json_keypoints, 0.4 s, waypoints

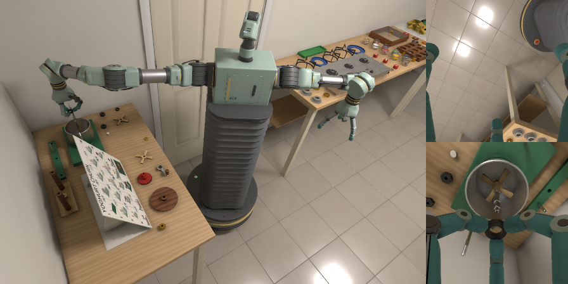R 127 -821 212, 0 0 -100, 53 -85 0, 21, tips 0 -20 132, 16 8 131, -16 9 132. L 241 440 287, 1 0 -100, 0 -100 0, 142, tips 0 82 147, 71 -41 147, -71 -41 147. Base. Camera 1122 -224 1113, -68 7 -73, 3 100 7
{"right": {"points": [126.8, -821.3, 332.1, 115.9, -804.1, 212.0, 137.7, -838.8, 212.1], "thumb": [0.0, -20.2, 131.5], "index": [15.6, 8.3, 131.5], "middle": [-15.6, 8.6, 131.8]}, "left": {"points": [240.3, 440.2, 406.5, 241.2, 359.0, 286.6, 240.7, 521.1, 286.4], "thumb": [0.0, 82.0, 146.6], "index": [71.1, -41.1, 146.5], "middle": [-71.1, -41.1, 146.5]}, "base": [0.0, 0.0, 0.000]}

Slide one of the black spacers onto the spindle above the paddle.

{"right": {"points": [132.2, -812.8, 313.6, 125.0, -801.8, 193.6, 139.2, -824.4, 193.6], "thumb": [0.0, -15.8, 130.0], "index": [10.4, 4.9, 127.9], "middle": [-9.7, 4.7, 128.0]}, "left": {"points": [240.4, 440.5, 406.5, 241.3, 359.1, 286.7, 240.8, 521.2, 286.3]}, "base": [0.1, 0.2, 0.000]}
